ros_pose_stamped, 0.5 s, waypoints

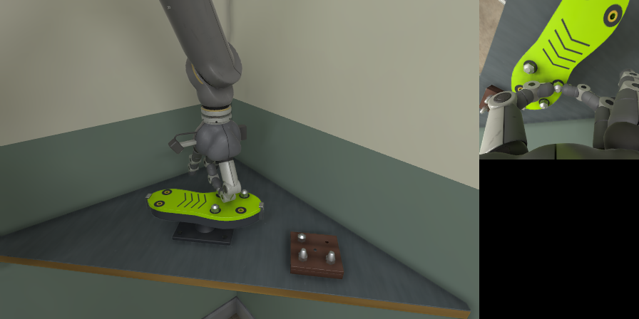R 551 200 88, 0 0 -100, 12 99 0, 12, tips 0 -21 157, 30 114 166, 0 15 160, -30 114 166. Base. Camera 293 -289 461, 48 75 -47, 84 -54 -1
pose: {position: {x: 0.5512, y: 0.2003, z: 0.0880}, orientation: {x: -0.059, y: -0.998, z: -0.001, w: 0.001}}
gripper: {position: 0.0121}
thumb: {thumb_x: 0.0000, thumb_y: -0.0207, thumb_z: 0.1572}
index: {index_x: 0.0303, index_y: 0.1139, index_z: 0.1659}
middle: {middle_x: 0.0000, middle_y: 0.0147, middle_z: 0.1597}
ring: {ring_x: -0.0303, ring_y: 0.1139, ring_z: 0.1659}
base: {forward: 0.0000, left: 0.0000, turn_left: 0.000}

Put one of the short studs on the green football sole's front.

pose: {position: {x: 0.5511, y: 0.2005, z: 0.0864}, orientation: {x: -0.059, y: -0.998, z: -0.001, w: 0.001}}
gripper: {position: 0.0082}
thumb: {thumb_x: 0.0000, thumb_y: -0.0191, thumb_z: 0.1568}
index: {index_x: 0.0303, index_y: 0.1138, index_z: 0.1660}
middle: {middle_x: 0.0000, middle_y: 0.0123, middle_z: 0.1590}
ring: {ring_x: -0.0303, ring_y: 0.1138, ring_z: 0.1660}
base: {forward: 0.0004, left: 0.0000, turn_left: 0.000}
